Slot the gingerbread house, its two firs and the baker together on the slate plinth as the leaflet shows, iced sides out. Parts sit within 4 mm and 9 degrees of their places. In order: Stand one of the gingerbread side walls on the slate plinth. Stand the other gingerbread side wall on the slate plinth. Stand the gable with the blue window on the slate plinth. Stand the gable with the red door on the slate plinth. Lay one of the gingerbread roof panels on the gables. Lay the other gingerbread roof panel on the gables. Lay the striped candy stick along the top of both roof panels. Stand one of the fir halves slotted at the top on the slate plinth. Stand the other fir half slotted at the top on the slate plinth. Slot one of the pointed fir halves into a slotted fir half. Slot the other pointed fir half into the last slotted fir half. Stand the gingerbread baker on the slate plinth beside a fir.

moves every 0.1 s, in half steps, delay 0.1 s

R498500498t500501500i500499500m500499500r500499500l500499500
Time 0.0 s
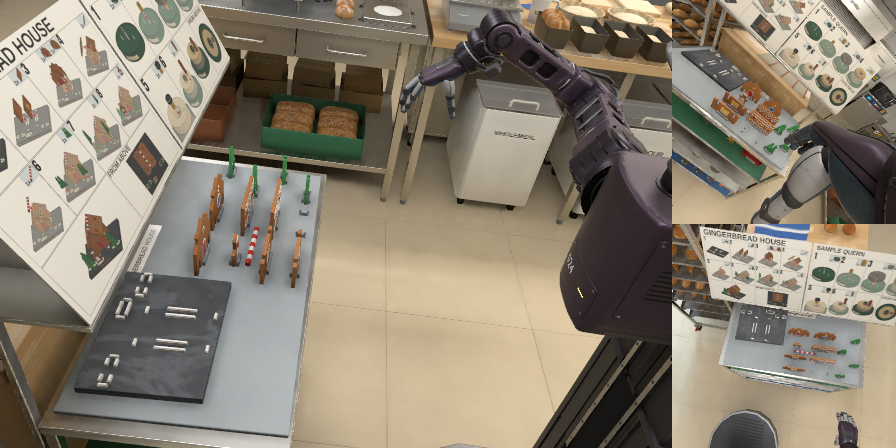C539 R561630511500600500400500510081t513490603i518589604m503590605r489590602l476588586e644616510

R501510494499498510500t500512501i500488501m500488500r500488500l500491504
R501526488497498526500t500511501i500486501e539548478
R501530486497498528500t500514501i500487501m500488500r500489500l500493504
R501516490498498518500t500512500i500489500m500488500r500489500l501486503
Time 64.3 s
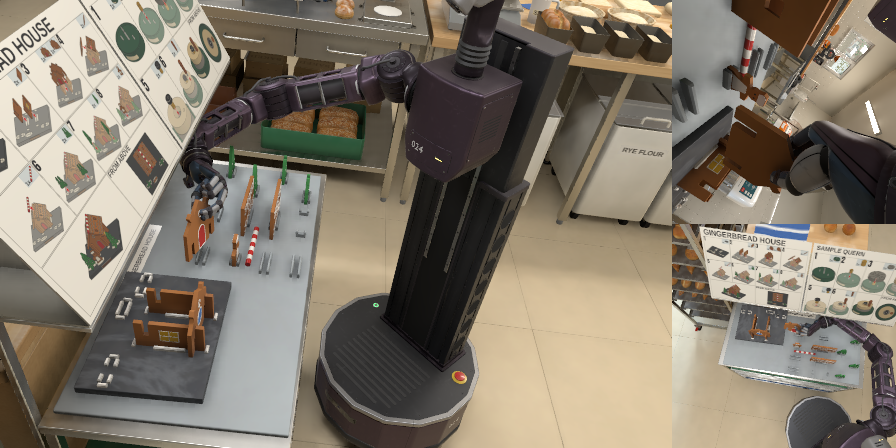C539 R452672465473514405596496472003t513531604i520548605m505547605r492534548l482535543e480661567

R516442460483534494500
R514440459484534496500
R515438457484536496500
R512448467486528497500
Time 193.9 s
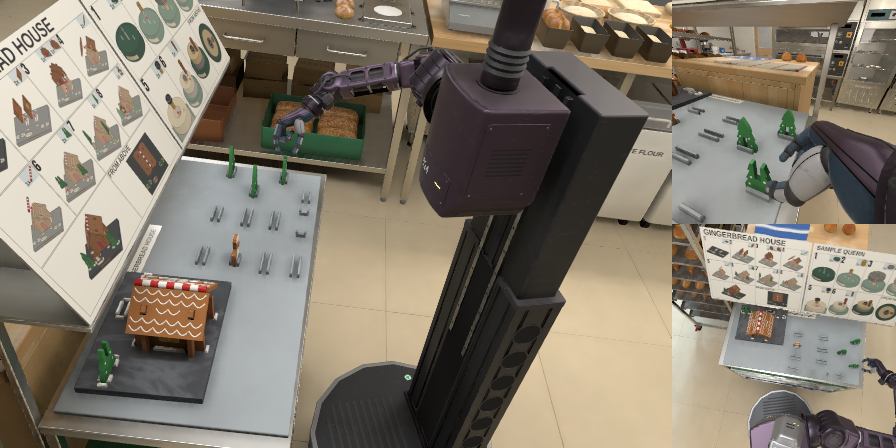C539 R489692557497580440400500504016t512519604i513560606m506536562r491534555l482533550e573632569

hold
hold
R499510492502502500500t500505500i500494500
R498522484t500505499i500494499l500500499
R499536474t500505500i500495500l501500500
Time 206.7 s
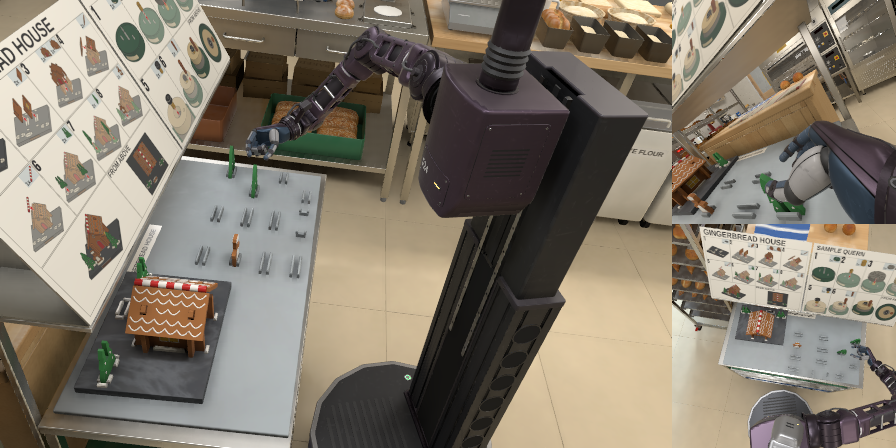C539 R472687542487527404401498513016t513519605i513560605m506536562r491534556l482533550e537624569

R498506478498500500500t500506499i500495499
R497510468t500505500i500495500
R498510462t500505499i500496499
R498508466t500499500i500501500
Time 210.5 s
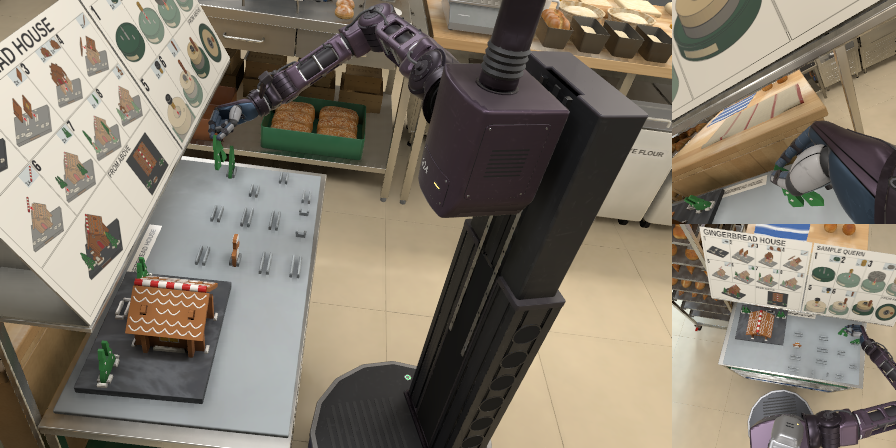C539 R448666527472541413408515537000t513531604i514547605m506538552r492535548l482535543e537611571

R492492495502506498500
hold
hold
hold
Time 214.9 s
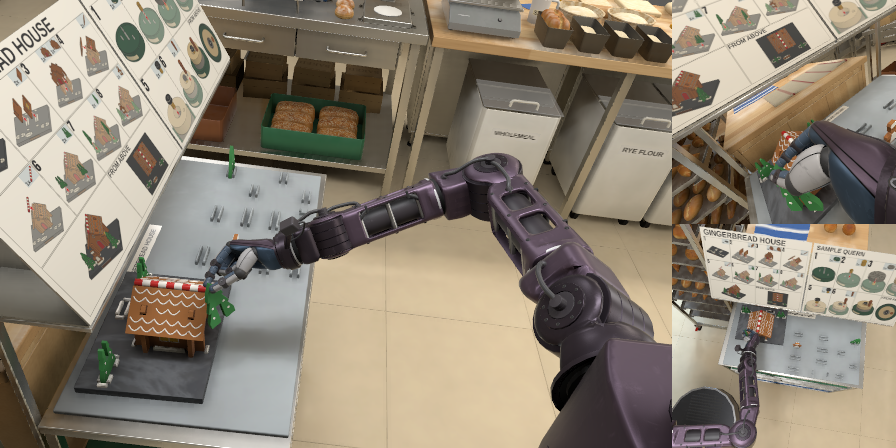C539 R465660405436545438437514576000t514532604i514547605m506538552r492536547l482535543e571621426

R407488470504540515500e428600458
R413492471504542517500e426604444
R422498474504540517500
R429502472502540514500
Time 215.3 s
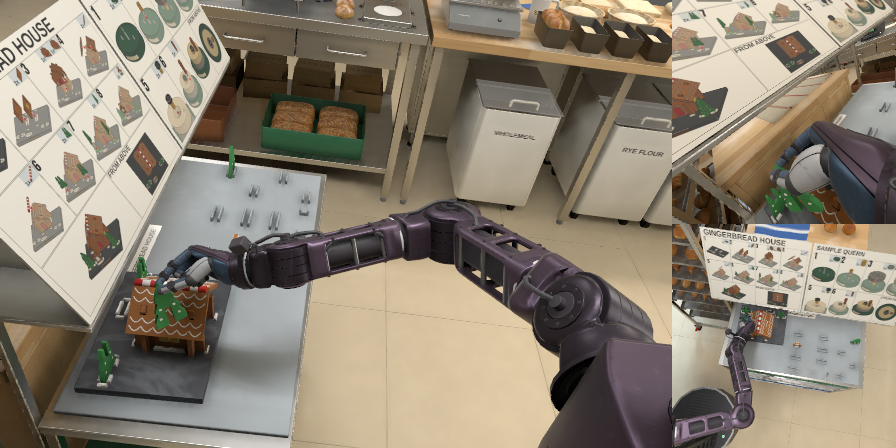C539 R449658401420540455454508589000t514532604i514547605m506538552r492536547l482535543e561635420

R433506473502540514500
R437508473504542515500
R444512474504542515500t501510496
R453518473505542513500e433540410
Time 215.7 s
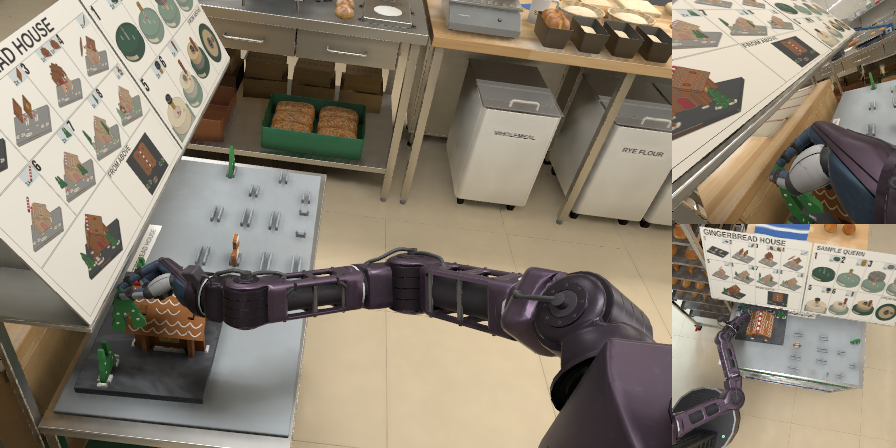C539 R435660397407532482482503598000t514532604i514547605m506538552r492536547l482535543e543653401

R460524476505540509500e437528411
R468528478505538507500e443524409
R480528484504530504500e460520421
R489522487504522502500e474514441
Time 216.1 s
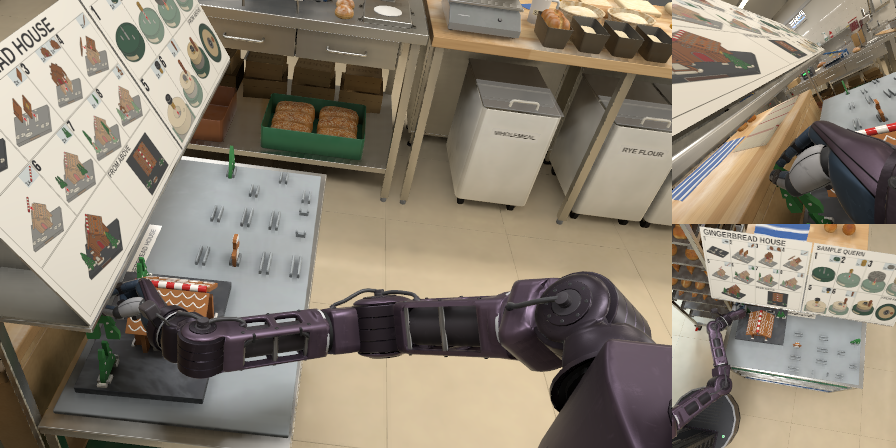C539 R428665394404528506506500600000t514532604i514547605m506538552r492536547l482535543e533658384

R497512494e486510462
R500504496502506500500e494508479
hold
hold
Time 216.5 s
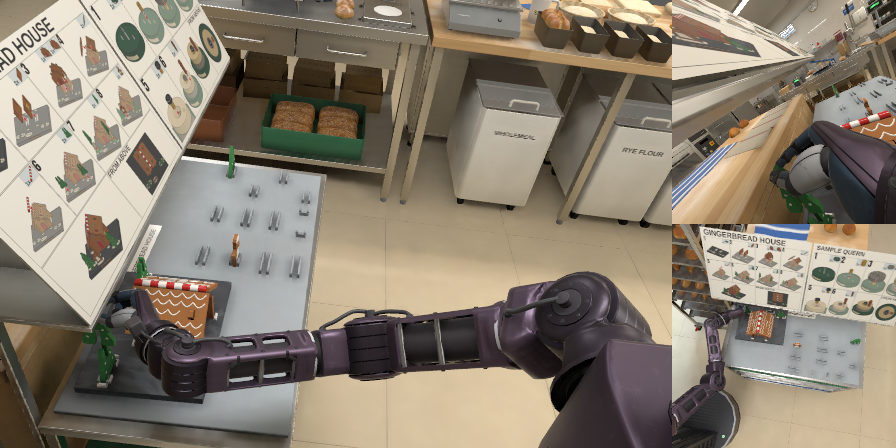C539 R427667394405527511512499599000t514532604i514547605m506538552r492536547l482535543e531659379

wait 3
R502496498
R504496498
hold
hold
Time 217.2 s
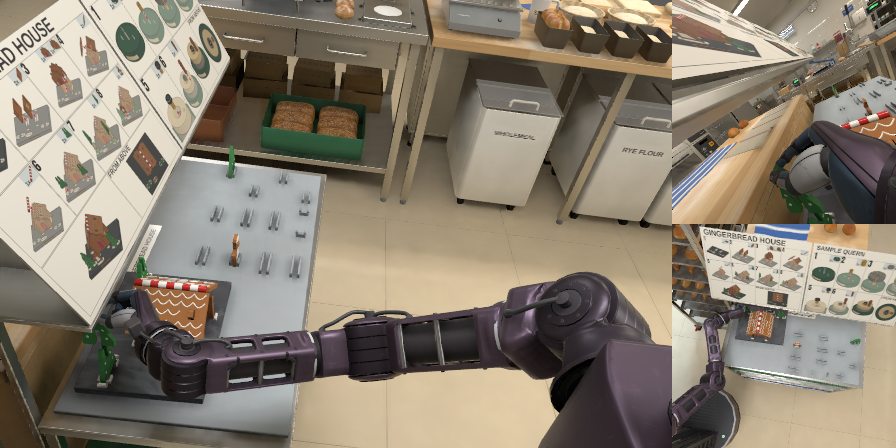C539 R427666394405527512512498599000t514532604i514547605m506538552r492536547l482535543e531659379

hold
R504500496504496500500t500510497
R507502495508494501500
R507502495508494501500
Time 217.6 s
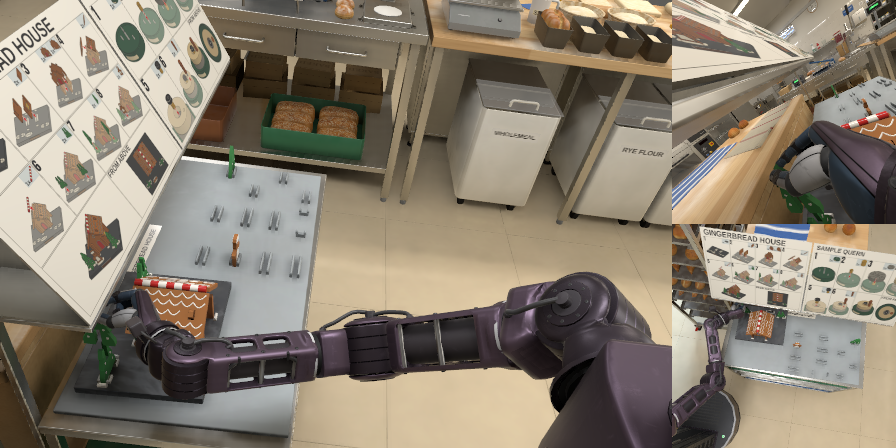C539 R428667394404527511510497599000t514531604i514547605m506538552r492536547l482535543e533660380

hold
hold
hold
R500498500498500502500
hold
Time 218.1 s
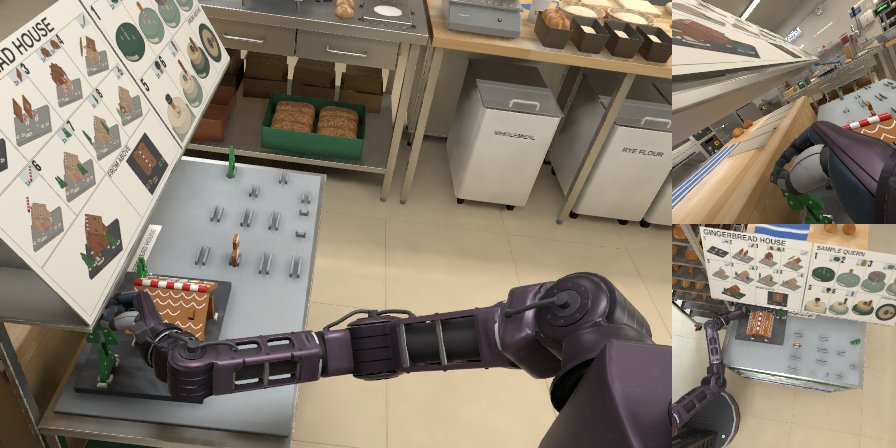C539 R428667393404527510508495600000t513531604i514547605m506538552r492536547l482535543e533660381

R500498498496500502500
hold
R502498496498500502500
hold
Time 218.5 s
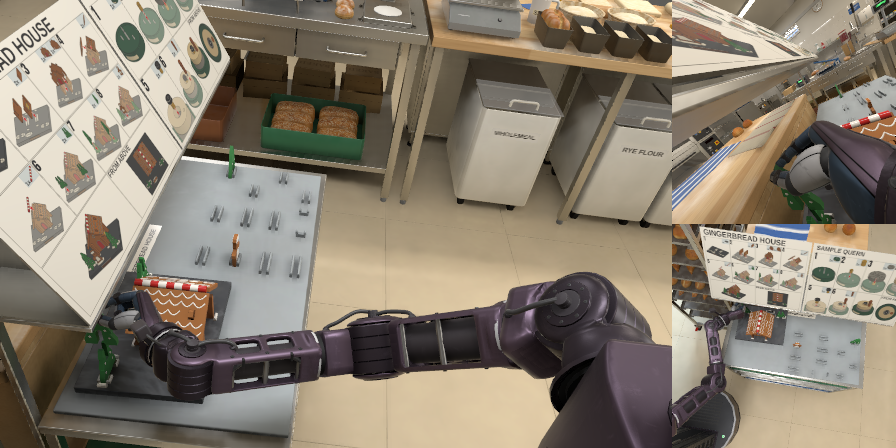C539 R428667393404526509508497600000t513531604i514547605m506538552r492536547l482535543e533660381

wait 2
R502500498498502500500
hold
R502502498498500502500
R500506498498500502500
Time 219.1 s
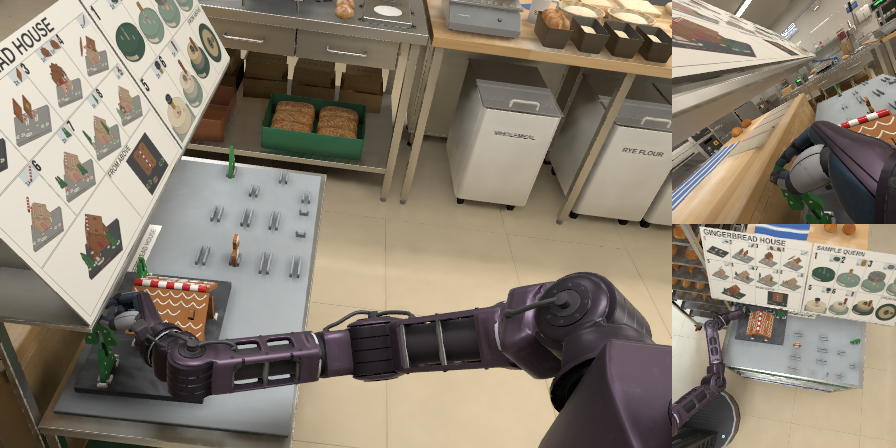C539 R428667393404526509509498600000t513531604i514547605m506538552r492536547l482535543e533660380

R502510498
R502510498
R502508498
R502506498
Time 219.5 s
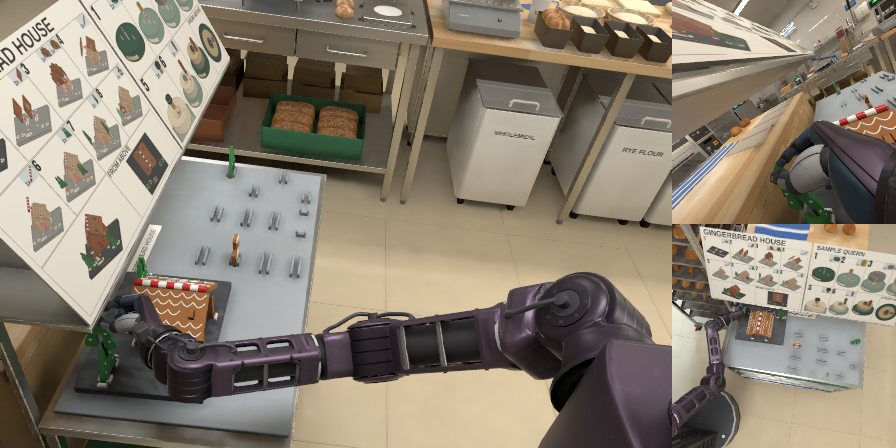C539 R428669393404525509509499600000t513531604i514547605m506538552r492536547l482535543e533661380

hold
hold
hold
R500508498
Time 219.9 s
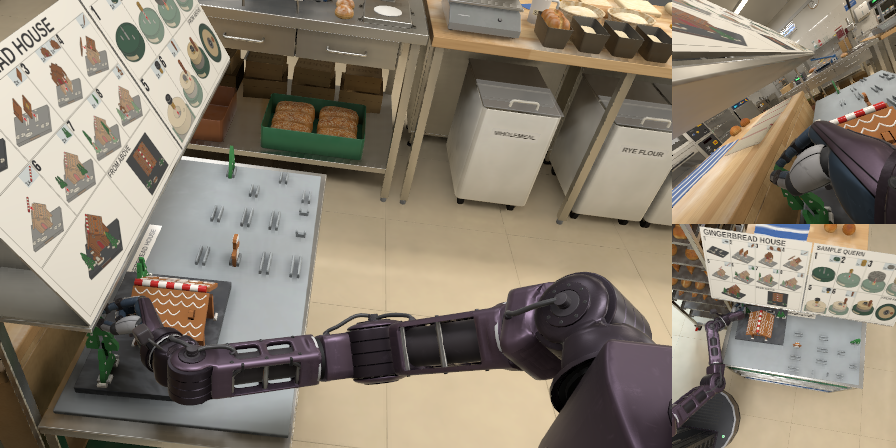C539 R428670393404525509509499600000t513531604i514547605m506538552r492536547l482535543e533661379

R500518498500498498500
R500526498e504510484
R502526498e504512482
R502526496
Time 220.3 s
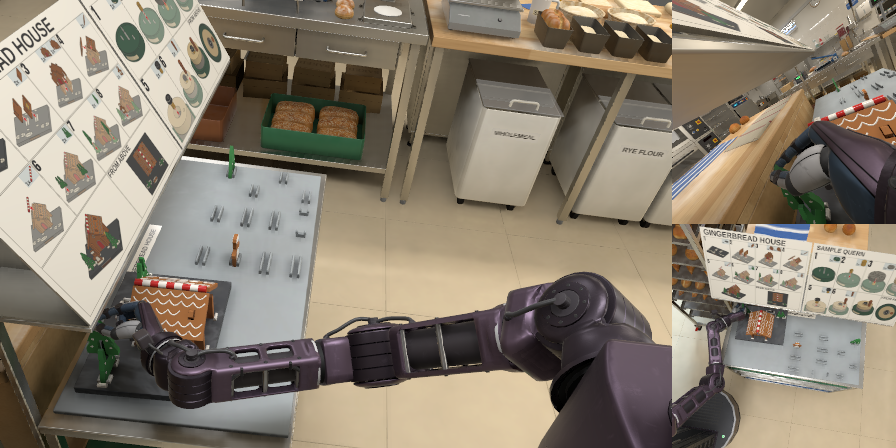C539 R428674393404526508508499600000t513531604i514547605m506538552r492536547l482535543e534662377

R502524498
R502518498
R502512498e501506490
hold
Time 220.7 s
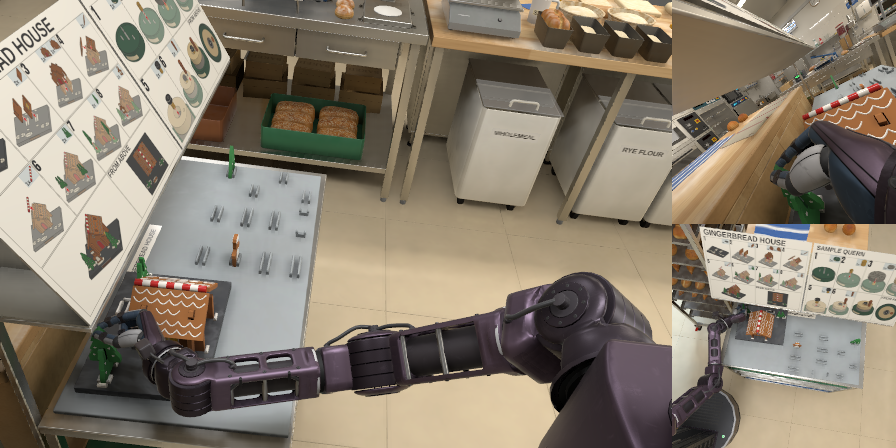C539 R428678393404526508508499600000t513531604i514547605m506538552r492536547l482535543e534663375

hold
hold
R502506498498502500500t502511496
R502514498498504500500
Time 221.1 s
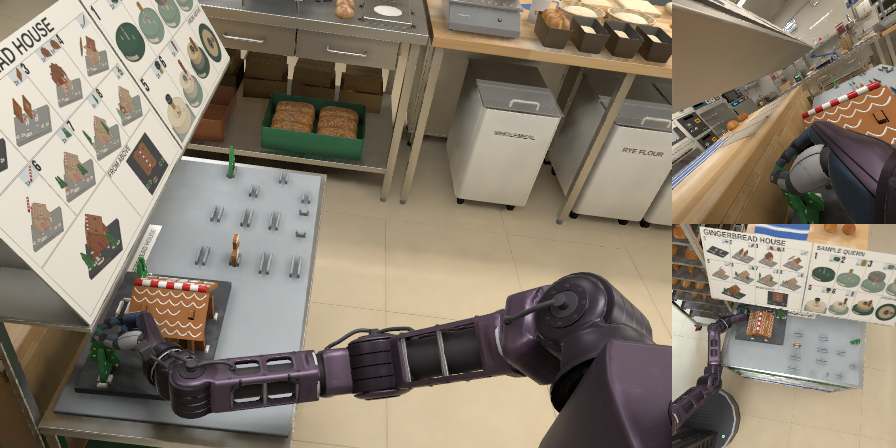C539 R428679393404526508509500600000t513531604i514547605m506538552r492536547l482535543e534663375

R502520498
R500520498
R502520498
R502518496
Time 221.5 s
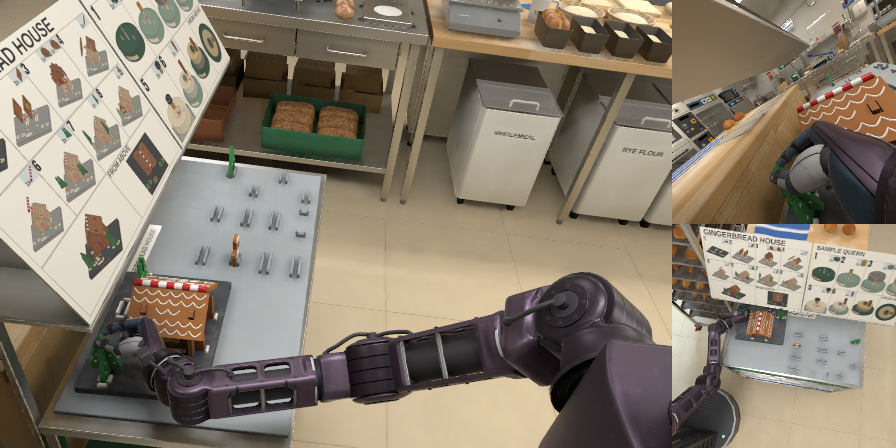C539 R428683393404526510510500599000t514532604i514547605m506538552r492536547l482535543e533664373

R502514496
R500510498
hold
hold
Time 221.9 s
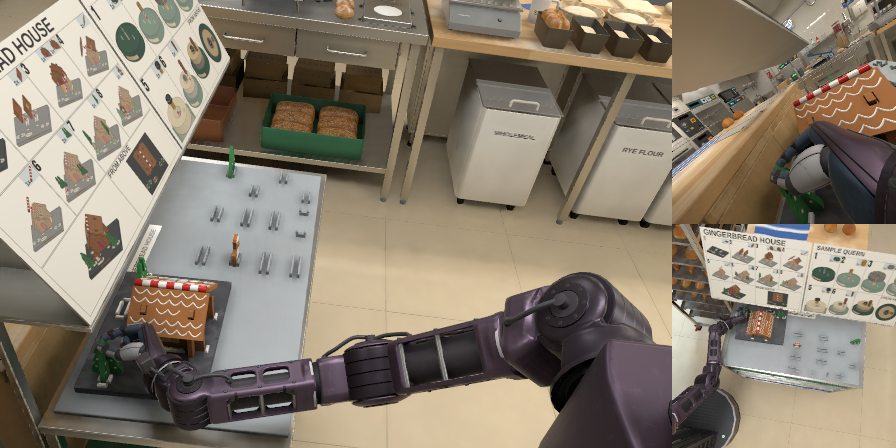C539 R428686393404526510510500599000t514532604i514547605m506538552r492536547l482535543e532663372

hold
Rt501508498i501493498
R502498498t500503499i500497499
Rt500499500i500501500
Rt500497500i500503500
Rt500495500i500505500
hold
Rt500496500m500499503r500499502l500499502
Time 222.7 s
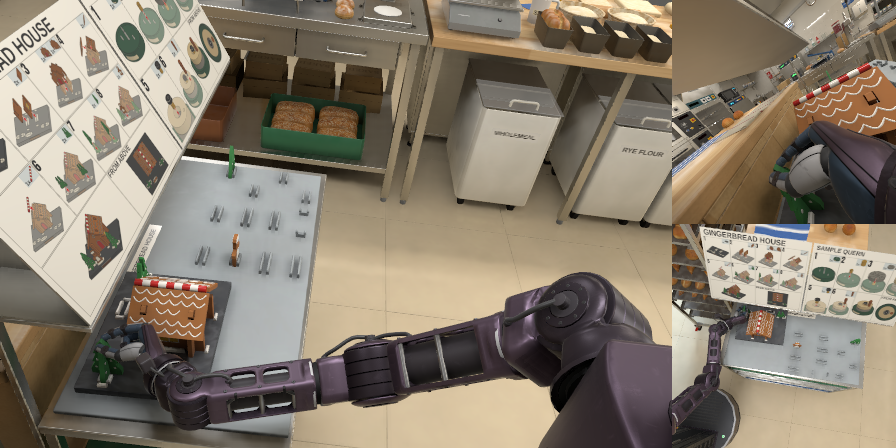C539 R428686393404526510510500599004t513528604i514551605m506538552r492536547l482535543e533664372

Ri499502500m500499505r500499503l500499503
R504498496r500497504l500498505
R521494496t499499500m500499503r500499505l500499503
R537486496502502498500t499494500i499505500m500500502l500500503e540528506
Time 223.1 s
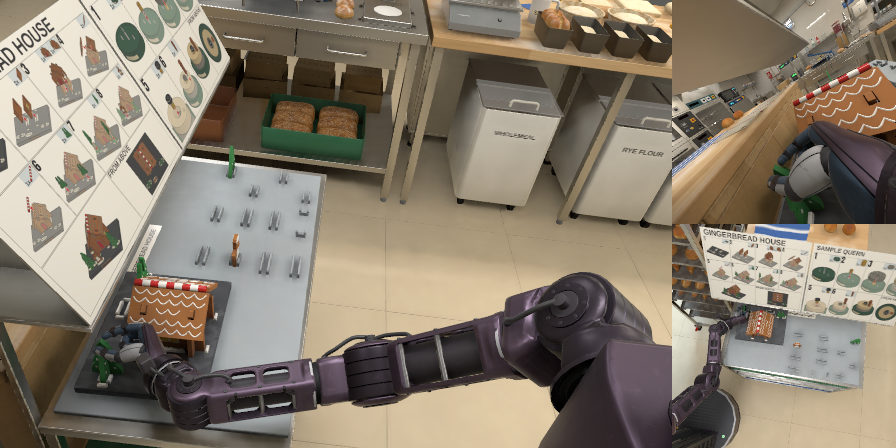C539 R428686393404526510510500600008t513525604i513554605m506537557r492534550l482534546e534664372

R541472490511502491500r500500503l501500501e540528504
R536462484520502482500m499500502r500500503l501499503
R534458486527498477500i500502500r500500502l500500501
R535462494529494475500m500500502l500500501
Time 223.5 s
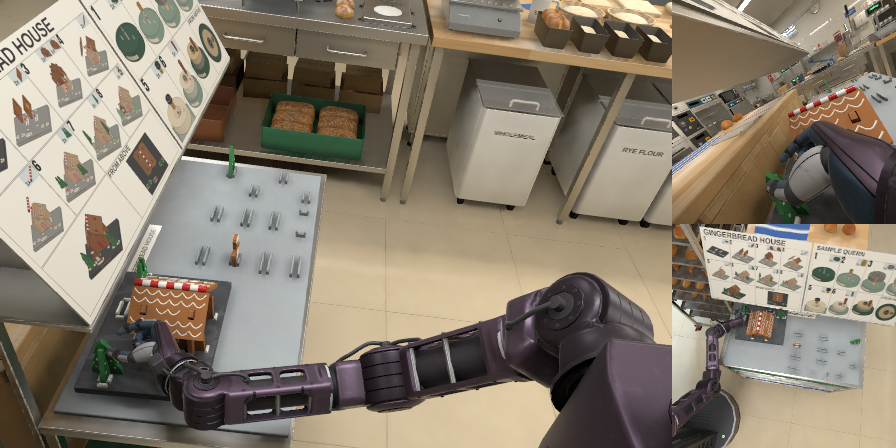C539 R435681392406531512511493599015t512520604i512559605m506537559r492534554l482533549e539668373

R537466508529488477500m500500502l500500501
R536468518529486477500
R537468526529486477500m500500502
R535466530529488477500
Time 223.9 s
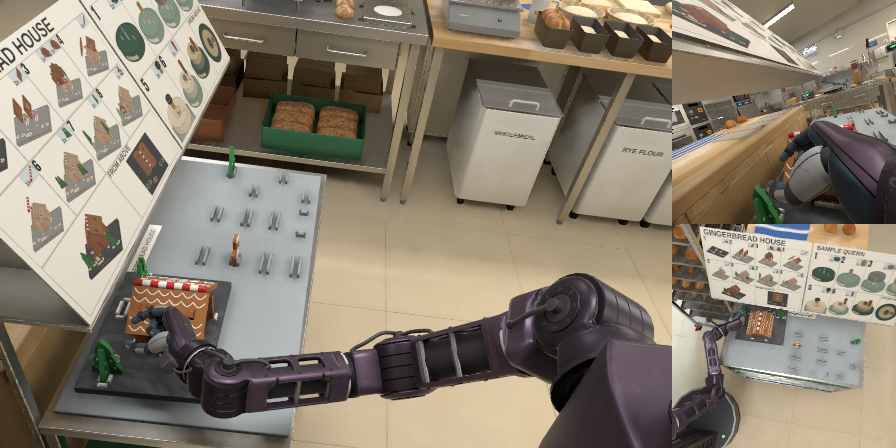C539 R442675393411544514502474597016t512519604i513560605m505537561r492534555l482533550e545669381

R537468534529488477500
R536468536529488477500e533472570
R538470540529488477500
R536472538529490477500
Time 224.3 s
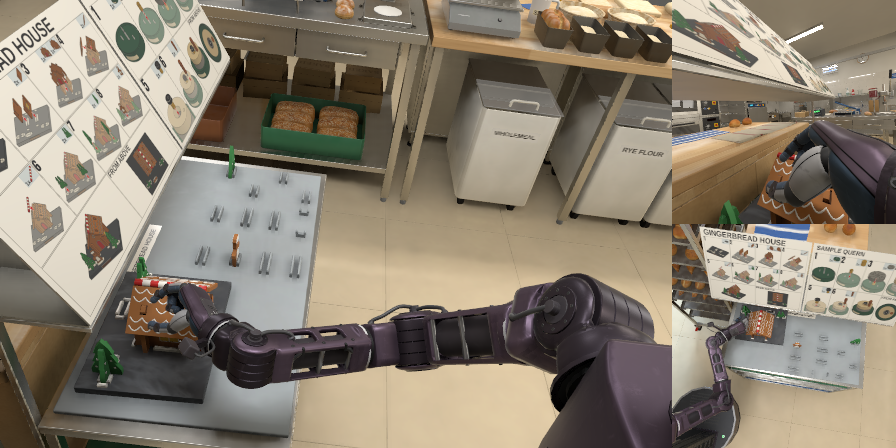C539 R449670399418555516489457590016t512519604i513560605m505537562r492534555l482533550e551665392

R524480525520492484500
R511490507
hold
hold
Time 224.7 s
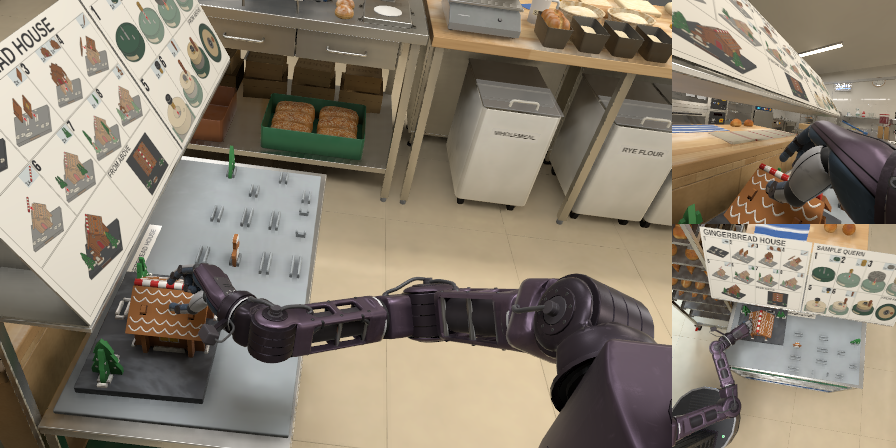C539 R454666405423561519479447582016t512519604i513560605m505537562r492534555l482533550e556661401

hold
hold
hold
B501496500
B502488500
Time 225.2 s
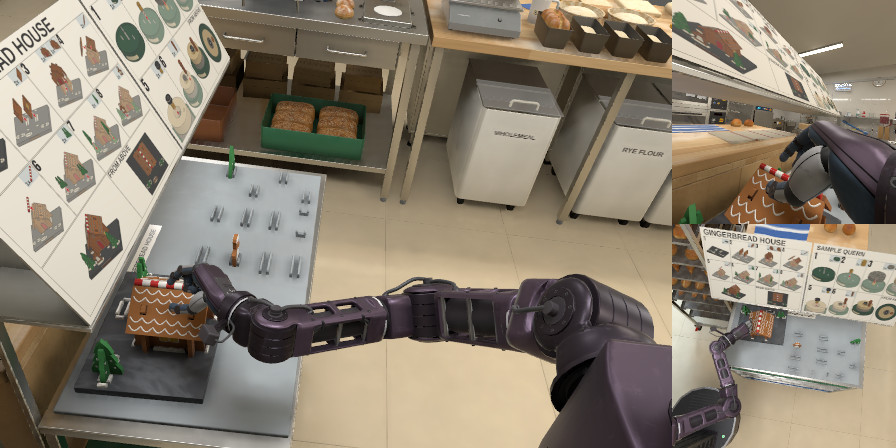C539 R454666405423561519479447582016t512519604i513560605m505537562r492534555l482533550e556661401

R500500502 B504479500
B506471500
B507463500
B508456500
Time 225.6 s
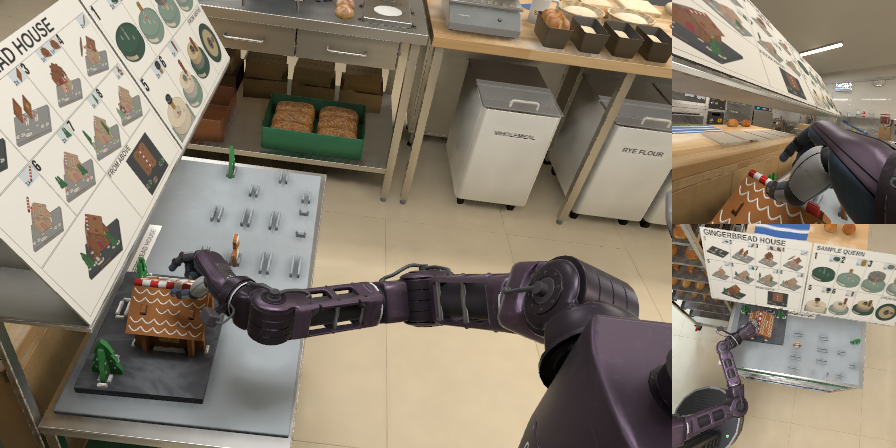C539 R452666415423561519479447582016t512519604i513560605m505537562r492534555l482533550e554661409

B509451499
B510446499
B511441500
B512439500
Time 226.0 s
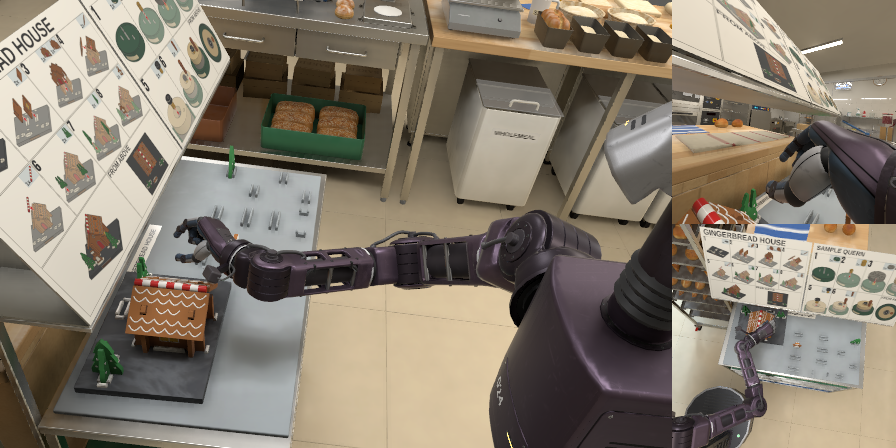C539 R449666439423561519479447582016t512519604i513560605m505537562r492534555l482533550e551661435

B512439499
B512438499
B512440500
B511443500
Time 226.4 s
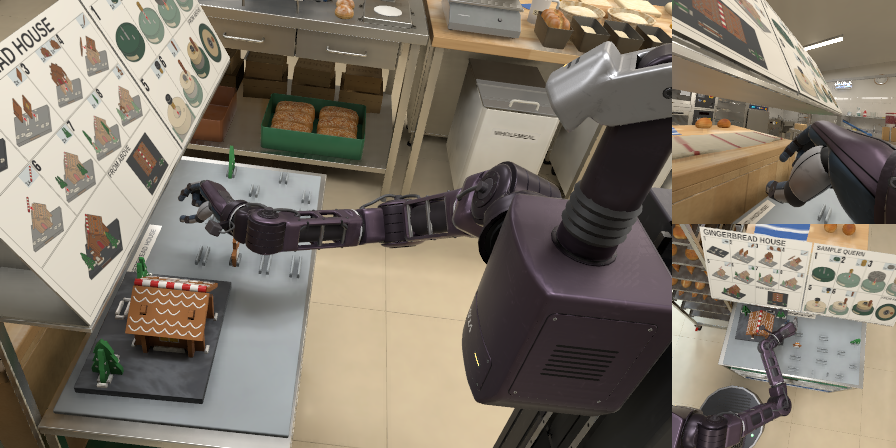C539 R445666466423561520479447582016t512519604i513560605m505537562r492534555l482533550e547661461

B510447500
B509452500
B508458500
B506466499
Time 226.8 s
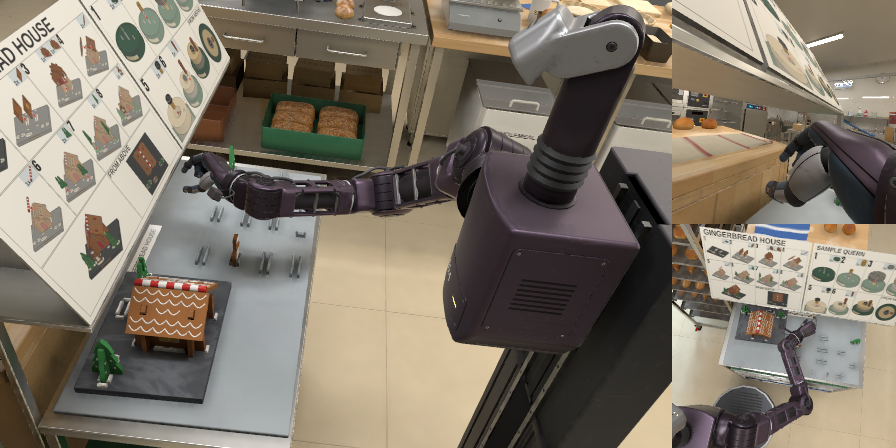C539 R442666487423561519479448583016t512519604i513560605m505537562r492534555l482533550e544661482

B505474500
B504482500
B502491500
hold
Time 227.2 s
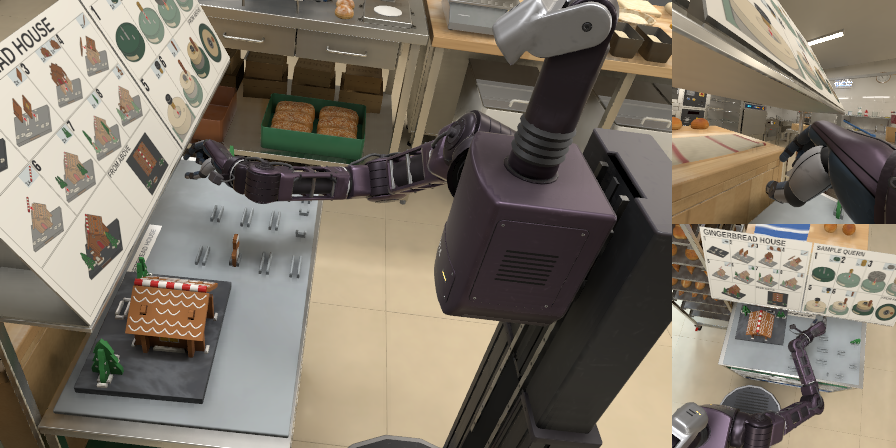C539 R441666495423561519479448583016t512519604i513560605m505537562r492534555l482533550e543661489

hold
hold
hold
hold
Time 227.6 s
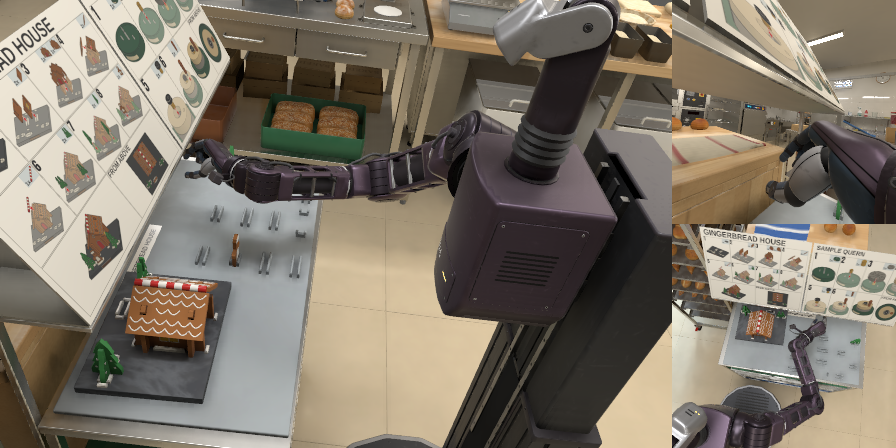C539 R441666494423561520479447582016t512519604i513560605m505537562r492534555l482533550e543661490

hold
hold
R502500500502500498500
R505504511509498487500
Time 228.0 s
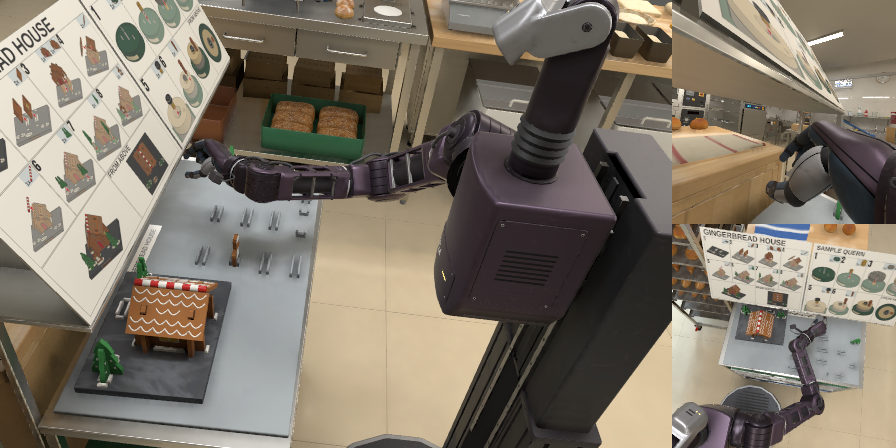C539 R441666495424561520479447582016t512519604i513560605m505537562r492534555l482533550e543661490

R510508523519496476500
R513508532525494471500
R512510534527492469500
R512510534528492467500
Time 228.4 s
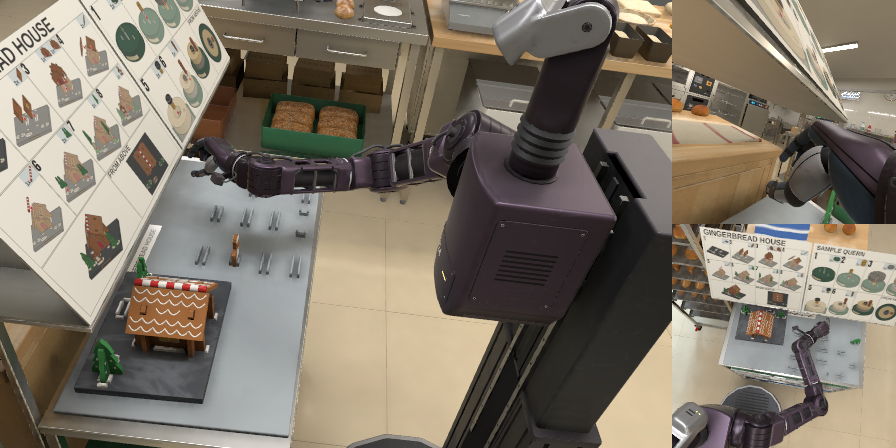C539 R443668501434570527466441573016t512519604i513560605m505537562r492534555l482533550e544656495

R511512533528494467500
R511512533528494467500
R511512533528494467500
R511512533528492467500
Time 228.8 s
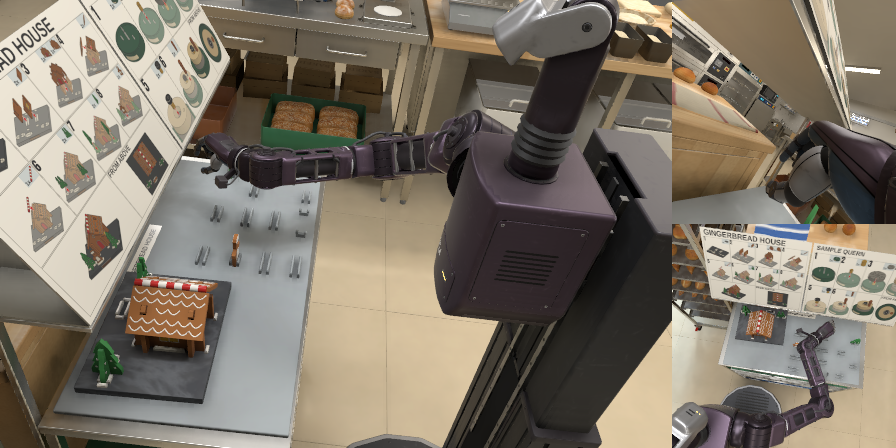C539 R445671507448577536452438562016t512519604i513560605m505537562r492534555l482533550e545653498

R511512533528492467500
R511512533527494469500
R511512533527494469500
R509512533527494469500e495476513
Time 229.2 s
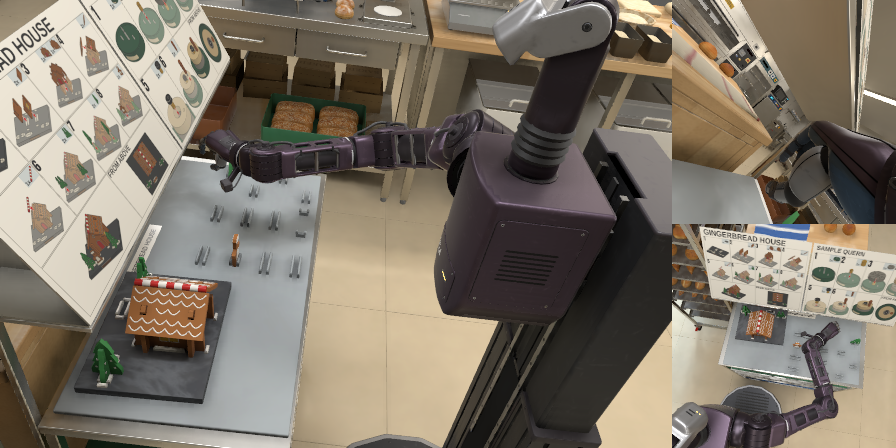C539 R448674514463579549436440548016t512519604i513560605m505537562r492534555l482533550e545648501

R508514535528492467500
R508516535526494467500
R508516535526494467500
R506514535528494467500
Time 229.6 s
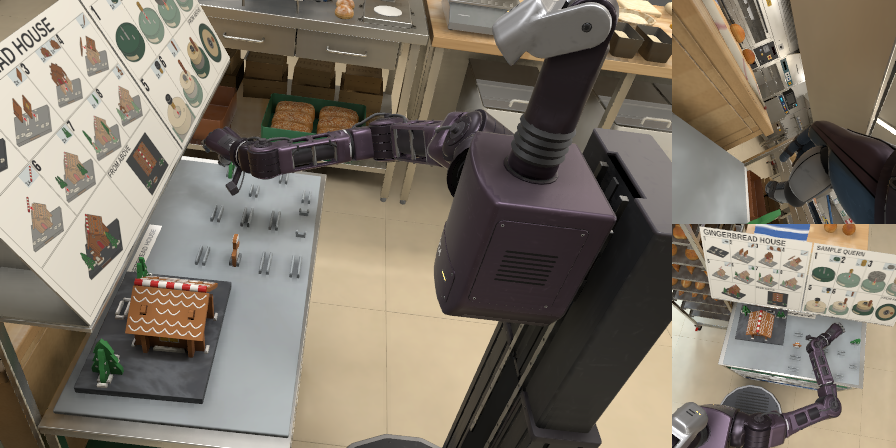C539 R450677522477576561422448535016t512519604i513560605m505537562r492534555l482533550e544644503

R506514535527492469500
R506516535527492469500
R508518535528494467500
R506516535528494467500
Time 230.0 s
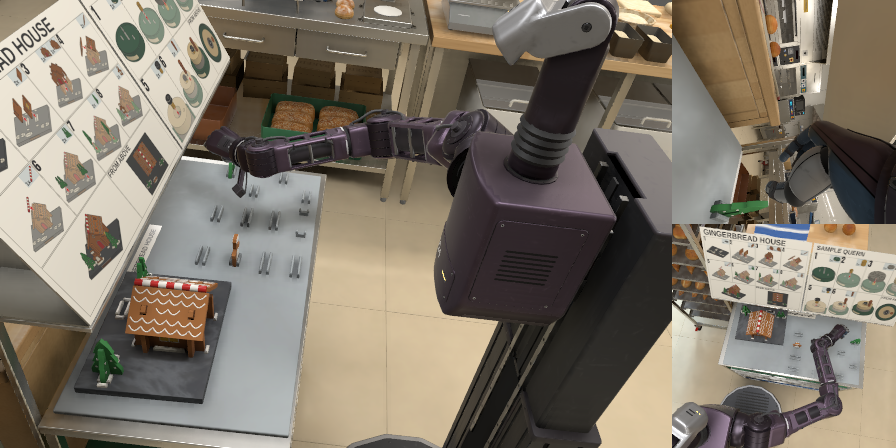C539 R451680529490567574410462522016t512519604i513560605m505537562r492534555l482533550e542643504

R506516535528494467500
R506516537526492469500
R506516537526492467500
R506516537526494467500
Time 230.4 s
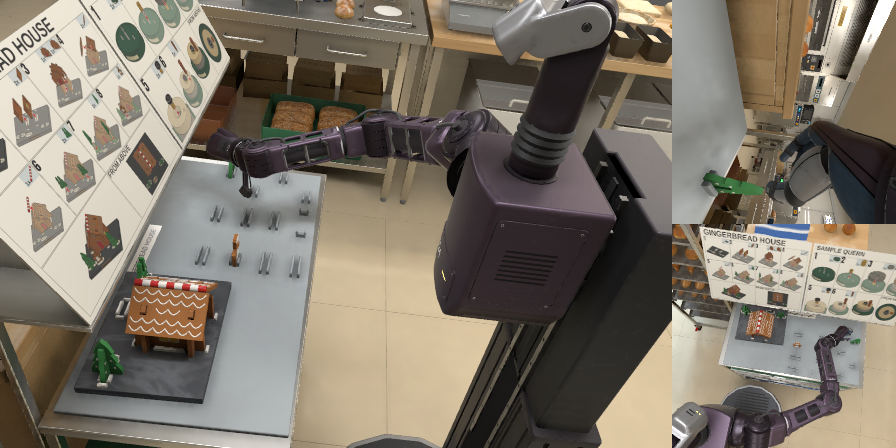C539 R453683537499554584403479513016t512519604i513560605m505537562r492534555l482533550e540642503

R507516533526494469500
R505512527521494476500
R504508519516496482500
hold
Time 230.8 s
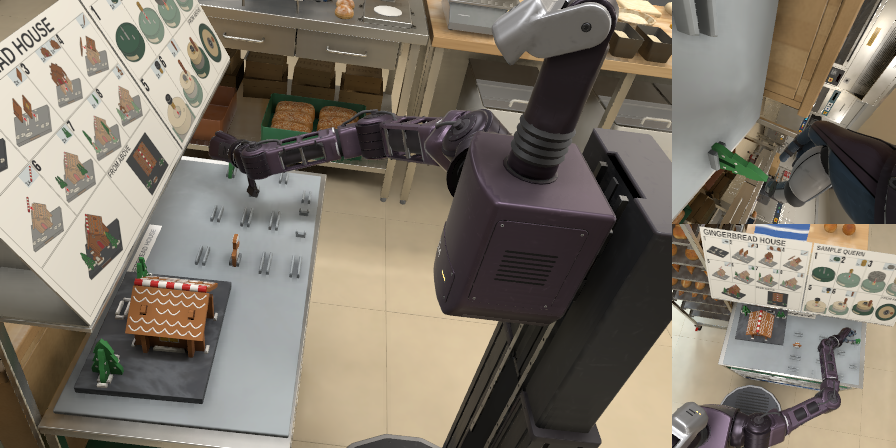C539 R454685544505539592400498507016t512519604i513560605m505537562r492534555l482533550e537642502

R502502502503498494500
hold
R502498500500500500500
hold
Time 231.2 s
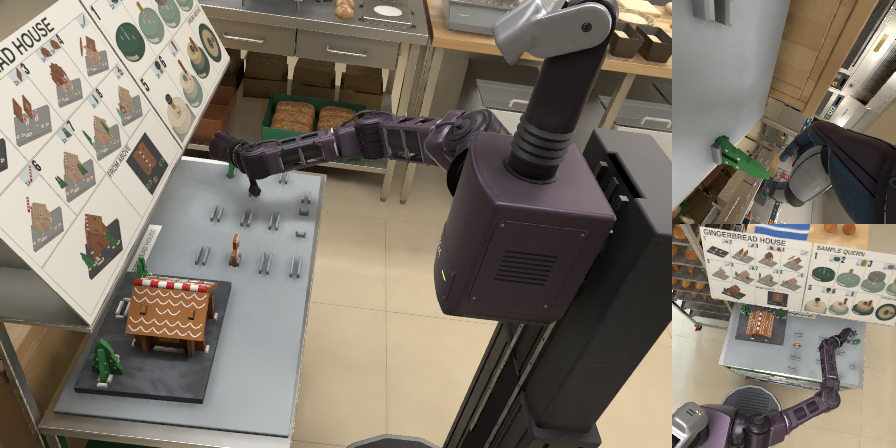C539 R454686545506538592400500506016t512519604i513560605m505537562r492534555l482533550e537642501

hold
hold
R502504496t500505500i500495500
R502508498500498500500
R503512512i500495500
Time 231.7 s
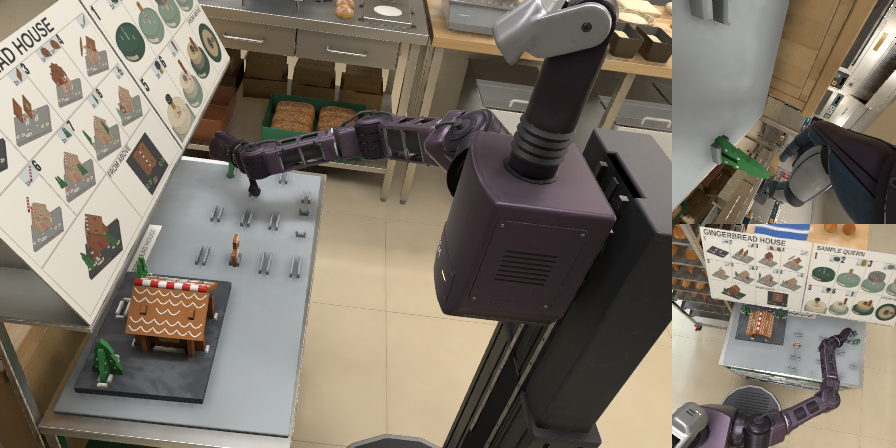C539 R454686545506538592400500506015t512520604i513559605m505537562r492534555l482533550e537642501

R503512526t500503499i500496499l500500499
R505512531t501507498i501492498m500500498r500500498l500500498
R504508523t500501500i500498500m499500500r499500500l501500500
Rt501504499i501495499m500500499r500500499l500500499
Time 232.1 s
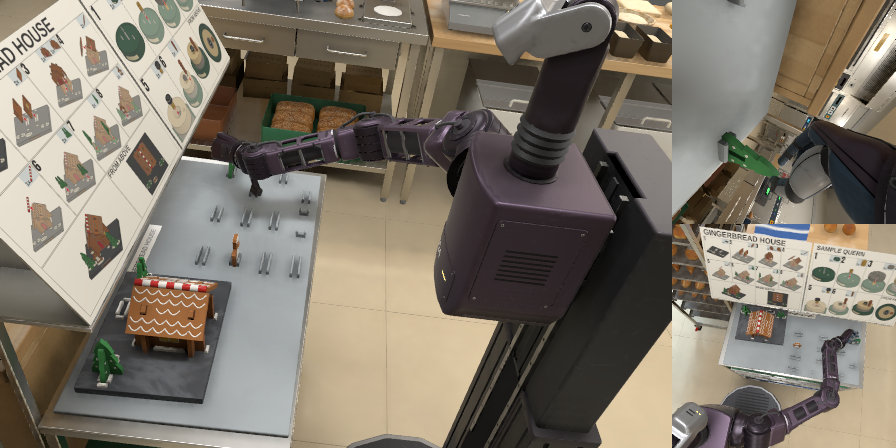C539 R454689549505538592400500506006t513526604i513552605m505537562r492534555l482533550e537643501

Rt500496501i500504501m500500501r500500501l500500501
R500498498t500498501
Rt500501501i500499501m500500501
hold
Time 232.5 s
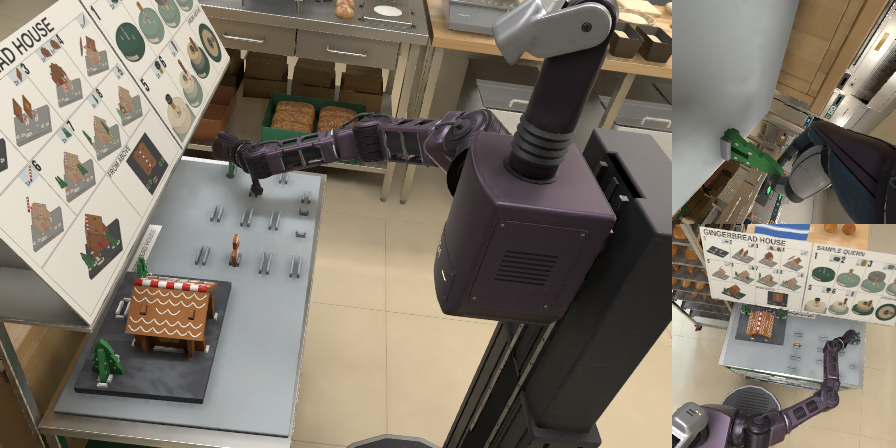C539 R455689550505538592400500505007t513525604i513553605m505537562r492534555l482533550e536643500

Rt500505500
Rt499504500i500495500
Rt499504500i500495500
Rt500504500i501495500
